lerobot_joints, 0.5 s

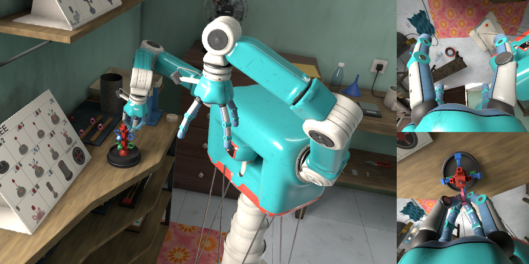R joints 90 82 -68 127 101 -98 -96, 376 -320 970, 6 -18 -98, -94 32 -11, 2, tips 0 -6 124, 9 0 123, 0 9 124, -7 0 124. L joints 140 57 -92 71 -47 115 -41, 413 204 1260, 0 0 -100, 0 -100 0, 126, tips 0 73 123, 73 0 123, 0 -73 123, -73 0 123. Torso joints 354. Base. Camera 864 817 1679, -49 -72 -49, -85 51 10
{"right_j1.pos": 89.7, "right_j2.pos": 82.1, "right_j3.pos": -67.5, "right_j4.pos": 126.8, "right_j5.pos": 100.5, "right_j6.pos": -98.4, "right_j7.pos": -96.1, "right_grip.pos": 1, "right_thumb_x.pos": 0.0, "right_thumb_y.pos": -6.0, "right_thumb_z.pos": 123.8, "right_index_x.pos": 9.0, "right_index_y.pos": 0.0, "right_index_z.pos": 123.3, "right_middle_x.pos": 0.0, "right_middle_y.pos": 9.0, "right_middle_z.pos": 123.8, "right_ring_x.pos": -6.9, "right_ring_y.pos": 0.0, "right_ring_z.pos": 124.4, "left_j1.pos": 140.2, "left_j2.pos": 56.6, "left_j3.pos": -91.6, "left_j4.pos": 70.6, "left_j5.pos": -46.9, "left_j6.pos": 114.9, "left_j7.pos": -41.1, "left_grip.pos": 100, "left_thumb_x.pos": 0.0, "left_thumb_y.pos": 72.7, "left_thumb_z.pos": 123.1, "left_index_x.pos": 72.8, "left_index_y.pos": 0.0, "left_index_z.pos": 123.1, "left_middle_x.pos": 0.0, "left_middle_y.pos": -72.8, "left_middle_z.pos": 123.1, "left_ring_x.pos": -72.8, "left_ring_y.pos": 0.0, "left_ring_z.pos": 123.1, "t1.pos": 354.0, "forward.pos": 0.0, "left.pos": 0.0, "turn_left.pos": 0.0}

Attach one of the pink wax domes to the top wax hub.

{"right_j1.pos": 89.7, "right_j2.pos": 82.1, "right_j3.pos": -67.5, "right_j4.pos": 126.8, "right_j5.pos": 100.5, "right_j6.pos": -98.4, "right_j7.pos": -96.1, "right_grip.pos": 5, "right_thumb_x.pos": 0.0, "right_thumb_y.pos": -8.8, "right_thumb_z.pos": 124.0, "right_index_x.pos": 11.9, "right_index_y.pos": 0.0, "right_index_z.pos": 123.5, "right_middle_x.pos": 0.0, "right_middle_y.pos": 12.1, "right_middle_z.pos": 124.0, "right_ring_x.pos": -9.7, "right_ring_y.pos": 0.0, "right_ring_z.pos": 124.5, "left_j1.pos": 140.2, "left_j2.pos": 56.6, "left_j3.pos": -91.6, "left_j4.pos": 70.6, "left_j5.pos": -46.9, "left_j6.pos": 114.9, "left_j7.pos": -41.1, "left_grip.pos": 100, "left_thumb_x.pos": 0.0, "left_thumb_y.pos": 72.7, "left_thumb_z.pos": 123.1, "left_index_x.pos": 72.8, "left_index_y.pos": 0.0, "left_index_z.pos": 123.1, "left_middle_x.pos": 0.0, "left_middle_y.pos": -72.8, "left_middle_z.pos": 123.1, "left_ring_x.pos": -72.8, "left_ring_y.pos": 0.0, "left_ring_z.pos": 123.1, "t1.pos": 353.9, "forward.pos": 0.0, "left.pos": 0.0, "turn_left.pos": 0.0}
